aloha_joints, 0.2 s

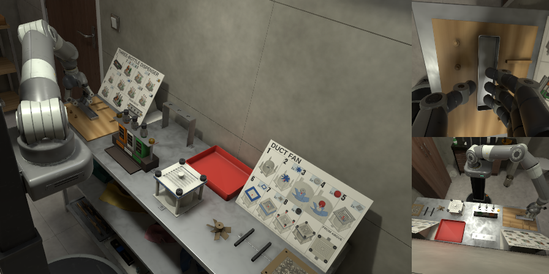R joints -72 69 -19 59 -3 59 42, 429 632 73, 15 0 -99, 99 -1 15, 15, tips 0 -20 175, 30 17 178, 0 18 178, -30 18 178. Torso joints 868. Base. Camera -170 -835 978, 60 55 -57, 73 -67 13
[-1.253, 1.197, -0.327, 1.029, -0.060, 1.033, 0.738, 0.10, 0.000, -0.020, 0.175, 0.030, 0.017, 0.178, 0.000, 0.018, 0.178, -0.030, 0.018, 0.178, 0.868, 0.000, 0.000, 0.000]

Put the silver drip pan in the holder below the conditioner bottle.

[-1.257, 1.226, -0.329, 0.985, -0.070, 1.048, 0.736, 0.11, 0.000, -0.021, 0.176, 0.030, 0.018, 0.178, 0.000, 0.019, 0.179, -0.030, 0.019, 0.178, 0.868, 0.000, 0.000, 0.000]
